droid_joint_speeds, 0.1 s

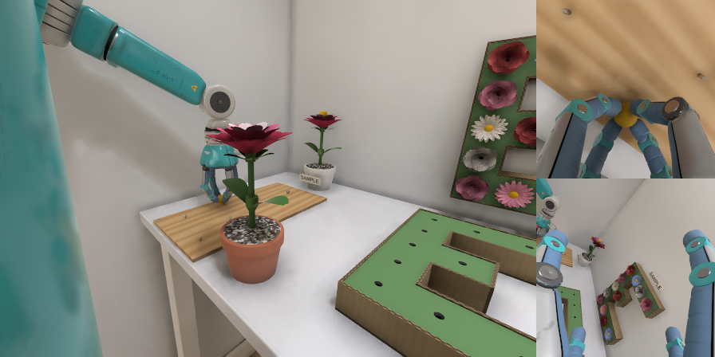R joints 53 54 4 115 -76 61 -92, 447 -180 479, 38 92 -7, 92 -38 -7, 126, tips 0 -73 123, 72 0 123, 0 72 123, -72 0 123. L joints 60 98 -83 100 -82 62 -72, 373 552 35, -1 1 -100, 8 -100 -1, 16, tips 0 15 122, 15 0 122, 0 -14 123, -15 0 123. Torso joints 384. Base. Head 52 17. Camera 135 73 240, 59 75 -30, 78 -62 0

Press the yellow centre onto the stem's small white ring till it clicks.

[0.00, 0.00, 0.00, 0.00, 0.00, 0.00, 0.00, 0.00, 0.000, 0.000, 0.000, 0.000, 0.000, 0.000, 0.000, 0.000, 0.000, 0.000, 0.000, 0.000, 0.08, 0.09, 0.08, 0.06, 0.06, 0.16, -0.01, 0.99, 0.000, 0.000, 0.000, 0.000, 0.000, 0.000, 0.000, 0.000, 0.000, 0.000, 0.000, 0.000, 0.000, 0.000, 0.000, 0.00, 0.00, 0.00]
